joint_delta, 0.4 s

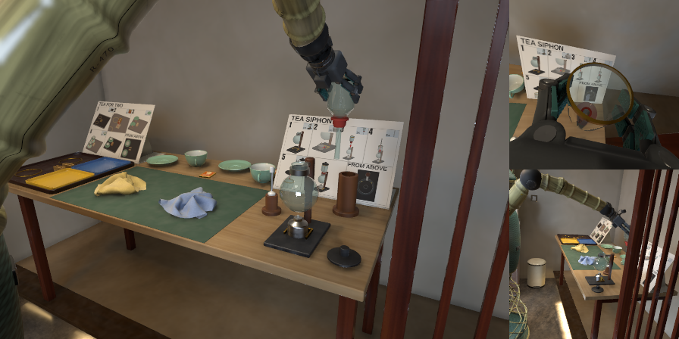R joints 142 13 34 84 105 26 54, 991 -47 385, 79 15 -59, 19 -98 1, 77. Torso joints 519. Base. Camera 207 -612 473, 61 73 -31, 77 -64 -1

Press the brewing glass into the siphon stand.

R608526488629493507545490 B500500500
